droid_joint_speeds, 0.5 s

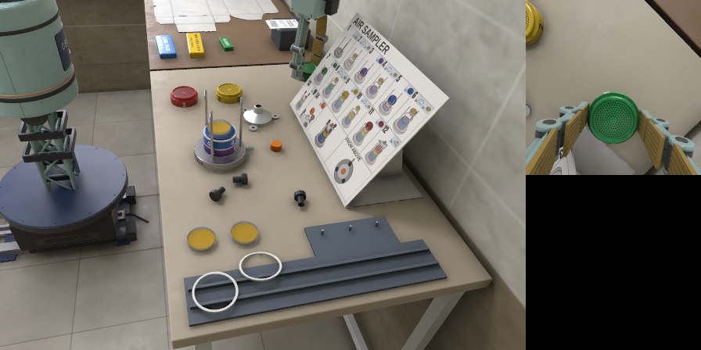R joints 22 51 88 0 40 33, 847 -322 84, 1 0 -100, 81 58 1, 77. Torso joints 151. Base. Camera 430 -1359 632, 22 72 -66, 97 -23 7

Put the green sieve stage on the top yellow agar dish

[0.12, -0.25, 0.09, -0.02, 0.16, -0.40, 0.59, 0.000, 0.000, 0.000, 0.000]
